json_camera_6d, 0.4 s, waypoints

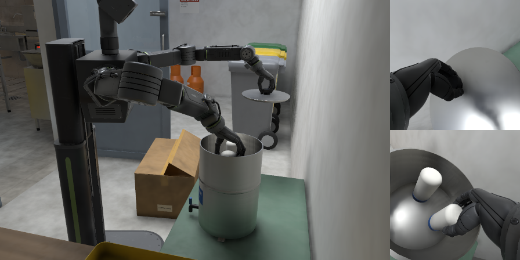R 112 87 1120, -3 94 35, 99 -3 17, 56, tips 12 5 104, 18 73 105, 3 73 105, -11 73 102, -23 75 91. L 334 -180 1571, -1 94 35, -97 -10 23, 18, tips 13 -24 104, 19 -55 105, 4 -53 105, -10 -48 102, -23 -50 92. Base. Camera 772, 1 -94 -35
{"right": {"position": [0.112, 0.087, 1.120], "rotation": [-0.164, -0.346, 0.924, 0.986, -0.027, 0.165], "gripper": 0.056, "thumb": [0.012, 0.005, 0.104], "index": [0.018, 0.073, 0.105], "middle": [0.003, 0.073, 0.105], "ring": [-0.011, 0.073, 0.102], "little": [-0.023, 0.075, 0.091]}, "left": {"position": [0.334, -0.180, 1.571], "rotation": [-0.248, 0.337, -0.908, -0.969, -0.096, 0.229], "gripper": 0.018, "thumb": [0.013, -0.024, 0.104], "index": [0.019, -0.055, 0.105], "middle": [0.004, -0.053, 0.105], "ring": [-0.010, -0.048, 0.102], "little": [-0.023, -0.050, 0.092]}, "base": [0.000, 0.000, 0.000]}

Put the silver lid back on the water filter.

{"right": {"position": [0.113, 0.089, 1.118], "rotation": [-0.838, -0.202, 0.506, 0.545, -0.283, 0.790], "gripper": 0.055, "thumb": [0.012, 0.006, 0.104], "index": [0.018, 0.074, 0.105], "middle": [0.003, 0.073, 0.105], "ring": [-0.011, 0.073, 0.102], "little": [-0.023, 0.075, 0.092]}, "left": {"position": [0.334, -0.181, 1.571], "rotation": [-0.248, 0.336, -0.909, -0.969, -0.095, 0.229], "gripper": 0.003, "thumb": [0.015, -0.040, 0.099], "index": [0.017, -0.043, 0.101], "middle": [0.004, -0.051, 0.104], "ring": [-0.010, -0.048, 0.102], "little": [-0.023, -0.050, 0.092]}, "base": [0.000, 0.000, 0.000]}
